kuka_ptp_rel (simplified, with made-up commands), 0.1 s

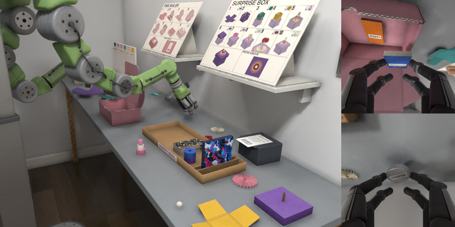R joints -8 26 21 54 142 85 90, 733 -165 66, 51 -15 -85, 28 96 0, 47, tips 19 -31 147, 18 33 147, -18 20 144, -18 -20 144. L joints 5 -36 50 105 37 -93 -76, 510 192 135, 66 -11 -74, 17 99 1, 46, tips 18 29 147, 18 -32 147, -18 -19 145, -18 19 145. Torso joints 709. Base. Camera -327 -1137 533, 65 69 -33, 73 -69 1

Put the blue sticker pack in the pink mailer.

R: GRIP(32.4)
R: SET_thumb({thumb_x 0.0, thumb_y -1.6, thumb_z 0.5})
R: SET_index({index_x 0.0, index_y 2.4, index_z 0.9})
R: SET_middle({middle_x 0.0, middle_y 2.1, middle_z 1.0})
R: SET_ring({ring_x 0.0, ring_y -2.1, ring_z 1.0})
L: PTP_REL {A1 -3.80, A2 -0.02, A3 -0.81, A4 -0.19, A5 -2.28, A6 1.77, A7 1.24}
L: GRIP(30.6)
L: SET_thumb({thumb_x 0.0, thumb_y 1.1, thumb_z 0.5})
L: SET_index({index_x 0.0, index_y -1.1, index_z 0.1})
L: SET_middle({middle_x 0.0, middle_y -1.0, middle_z 0.5})
L: SET_ring({ring_x 0.0, ring_y 1.0, ring_z 0.5})
